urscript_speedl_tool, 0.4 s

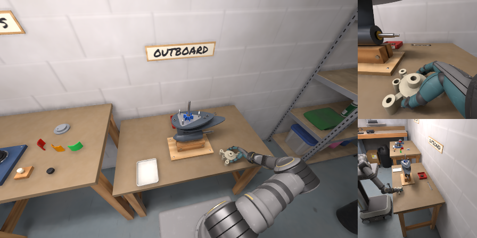R 323 789 487, -72 70 4, 6 0 100, 72, tips 13 -1 104, 17 81 105, 3 85 105. Base. Head -12 44. Camera 817, 0 69 72, 100 0 0

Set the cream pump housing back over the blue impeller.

speedl(in_tool([0.000, 0.000, 0.000, 0.00, 0.00, 0.00]), a=5)
rq_move(99)
set_thumb([0.000, 0.022, 0.000])
set_index([0.000, -0.015, 0.000])
set_middle([0.000, -0.017, 0.000])
set_base([0.000, 0.000, 0.000])
set_head([0.00, 0.00])
